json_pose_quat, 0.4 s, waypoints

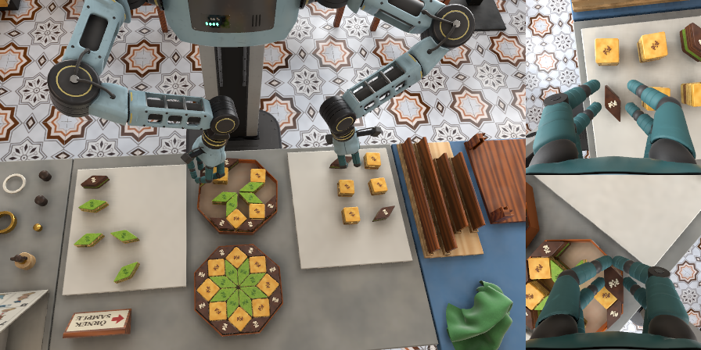R 387 -100 845, 25 -30 -92, -77 -64 0, 0, tips 19 -9 128, 19 6 127, -19 21 131, -19 -20 131. L 342 323 835, 4 39 -92, 99 -10 0, 35, tips 19 26 131, 19 -25 131, -19 -26 131, -19 26 131. Base. Camera 823 -18 1808, -40 8 -91, 7 100 6
{"right": {"position": [0.387, -0.100, 0.845], "rotation": [0.085, 0.886, -0.418, 0.180], "gripper": 0.000, "thumb": [0.019, -0.009, 0.128], "index": [0.019, 0.006, 0.127], "middle": [-0.019, 0.021, 0.131], "ring": [-0.019, -0.020, 0.131]}, "left": {"position": [0.342, 0.323, 0.835], "rotation": [0.134, -0.727, -0.657, -0.147], "gripper": 0.035, "thumb": [0.019, 0.026, 0.131], "index": [0.019, -0.025, 0.131], "middle": [-0.019, -0.026, 0.131], "ring": [-0.019, 0.026, 0.131]}, "base": [0.000, 0.000, 0.000]}

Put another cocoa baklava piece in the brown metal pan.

{"right": {"position": [0.388, -0.101, 0.845], "thumb": [0.019, -0.008, 0.128], "index": [0.019, 0.005, 0.127], "middle": [-0.019, 0.007, 0.127], "ring": [-0.019, -0.006, 0.127]}, "left": {"position": [0.342, 0.321, 0.834], "gripper": 0.036, "index": [0.019, -0.026, 0.131], "middle": [-0.019, -0.025, 0.131]}}
